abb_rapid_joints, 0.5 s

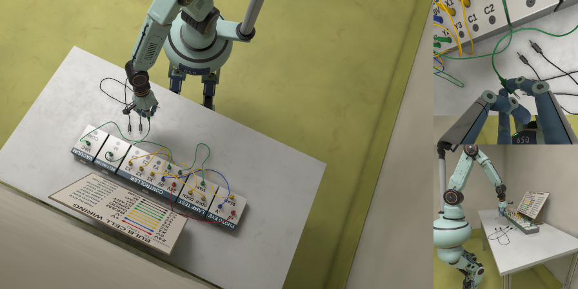R joints 32 14 128 39 29 91, 359 -162 134, 24 13 -96, -88 -39 -27, 17, tips 0 28 99, 11 3 141, -11 2 141. Torso joints 269. Base. Camera 904 15 1531, -31 8 -95, -9 99 11
MoveAbsJ [31.7,13.7,127.8,39.0,29.1,90.9], vmax, fine, tool0;
g_MoveTo 17.2;
Set_thumb [0.0,27.6,99.5];
Set_index [10.8,3.2,141.3];
Set_middle [-10.9,1.6,141.4];
Set_torso [269.2];
Set_base [0.0,0.0,0.0];

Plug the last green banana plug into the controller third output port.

MoveAbsJ [21.8,26.1,126.4,42.1,18.2,82.8], vmax, fine, tool0;
g_MoveTo 2.2;
Set_thumb [0.0,27.6,100.2];
Set_index [-1.2,-0.3,134.7];
Set_middle [1.9,1.5,134.8];
Set_base [0.1,0.1,0.0];
